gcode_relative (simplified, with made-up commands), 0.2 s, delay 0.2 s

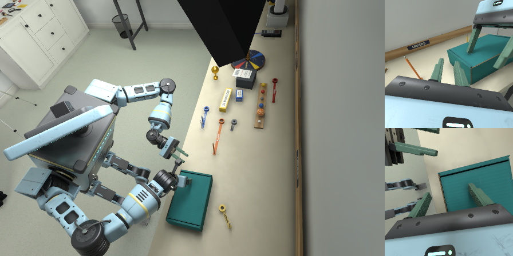R 524 -20 87, 2 43 -90, 100 0 2, 90. L 515 85 106, 92 -38 -11, -39 -82 -42, 25. Base. Camera 829 -380 1082, -26 54 -80, 96 26 -14

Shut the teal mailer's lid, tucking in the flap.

T1 G91 G1 X0.0 Y0.0 Z0.0 A0.0 B0.0 C0.0 S90.4
T2 G91 G1 X5.7 Y3.4 Z20.1 A7.8 B-8.6 C-5.9 S25.5
